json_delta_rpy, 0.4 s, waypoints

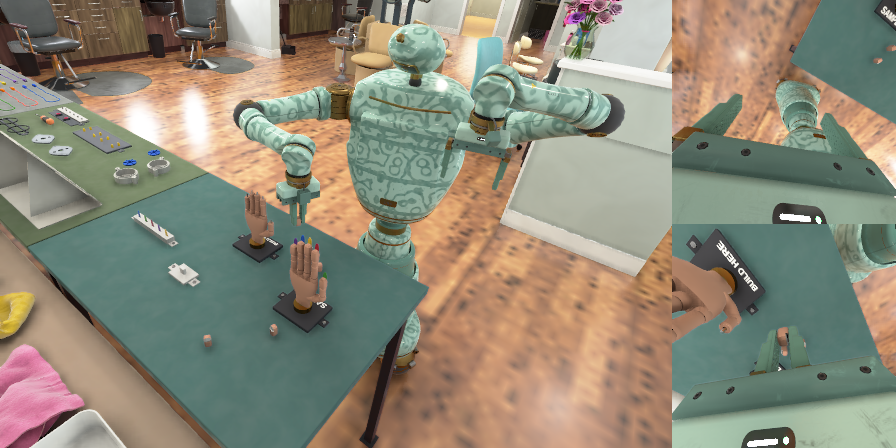R 461 -193 129, 0 1 -100, -79 62 0, 15. L 391 223 343, 0 1 -100, 0 -100 -1, 110. Base. Camera 1255 195 749, -77 -26 -58, -37 93 7

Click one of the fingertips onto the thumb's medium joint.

{"right": {"position": {"x": 39.7, "y": -62.8, "z": 27.5}, "rotation": {"roll": -0.2, "pitch": -0.1, "yaw": 23.6}, "grip": 0.00}, "left": {"position": {"x": 0.0, "y": -0.1, "z": 0.1}}, "base": {"forward": -0.1, "left": 0.0, "turn_left": 0.0}}
